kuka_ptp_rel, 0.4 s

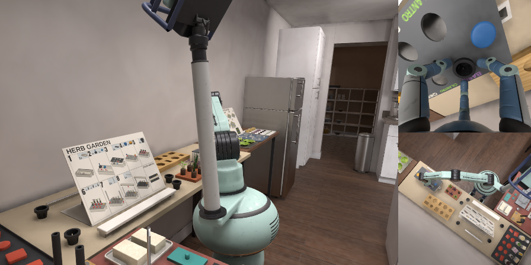R joints 57 56 49 7 70 -84, 365 -567 95, 2 -1 -100, 90 43 1, 54, tips 0 -36 146, 31 17 146, -30 16 146. Torso joints 275. Base. Camera -431 889 517, 49 -85 -19, -86 -51 3

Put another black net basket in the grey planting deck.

PTP_REL {A1 -1.59, A2 -12.45, A3 14.90, A4 0.00, A5 -2.64, A6 0.79}
GRIP(60.0)
SET_index({index_x -1.2, index_y -0.5, index_z -0.2})
SET_middle({middle_x -1.0, middle_y 0.0, middle_z 0.0})
